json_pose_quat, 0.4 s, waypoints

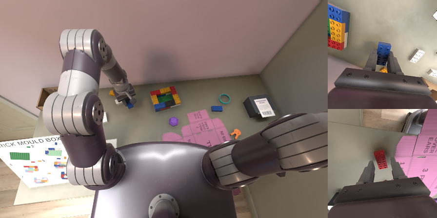R 136 -446 54, 0 1 -100, -41 91 1, 46. L 424 196 105, 1 1 -100, -48 88 0, 30. Base. Head 0 63. Camera 4 -2 844, 45 0 -89, 0 -100 0
{"right": {"position": [0.136, -0.446, 0.054], "rotation": [0.000, 0.212, -0.977, -0.003], "gripper": 0.046}, "left": {"position": [0.424, 0.196, 0.105], "rotation": [0.005, -0.249, 0.969, 0.002], "gripper": 0.030}, "base": [0.000, 0.000, 0.000], "head": [-0.001, 1.099]}

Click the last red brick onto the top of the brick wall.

{"left": {"position": [0.486, 0.096, 0.107], "rotation": [0.000, -0.173, 0.985, -0.002], "gripper": 0.020}}
